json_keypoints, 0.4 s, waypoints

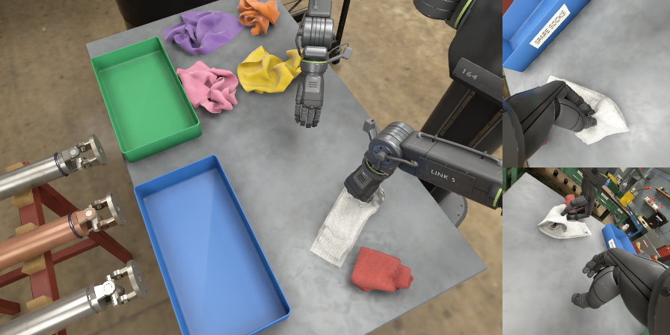R 358 -300 922, 0 0 -100, 79 62 0, 40, tips 13 13 104, 17 66 105, 4 66 106, -10 66 102, -23 68 92. L 412 -91 890, -47 14 -87, -83 26 49, 2, tips 13 -28 106, 17 -42 105, 3 -42 106, -10 -38 103, -23 -40 91. Base. Camera 853 2 1679, -32 -36 -88, -70 71 -3
{"right": {"points": [358.3, -300.1, 1042.3, 334.5, -318.3, 922.3, 381.8, -281.4, 922.3], "thumb": [12.8, 13.1, 104.5], "index": [17.4, 65.7, 105.2], "middle": [3.7, 65.7, 105.6], "ring": [-10.2, 66.2, 102.0], "little": [-23.5, 67.6, 91.8]}, "left": {"points": [468.5, -107.3, 995.0, 403.5, -87.7, 895.5, 421.4, -93.4, 885.0], "thumb": [12.6, -28.0, 105.5], "index": [17.4, -42.0, 105.4], "middle": [3.2, -42.4, 105.8], "ring": [-10.4, -38.2, 102.5], "little": [-22.8, -39.6, 91.3]}, "base": [0.0, 0.0, 0.000]}

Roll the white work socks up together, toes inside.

{"right": {"points": [358.2, -300.0, 1042.3, 334.4, -318.2, 922.3, 381.7, -281.2, 922.3]}, "left": {"points": [475.3, -107.0, 989.1, 405.6, -87.0, 893.0, 421.7, -91.9, 882.3], "thumb": [13.8, -45.0, 100.3], "index": [16.9, -34.7, 102.7], "middle": [3.7, -37.2, 103.2], "ring": [-10.3, -38.7, 102.4], "little": [-23.2, -40.0, 91.3]}}
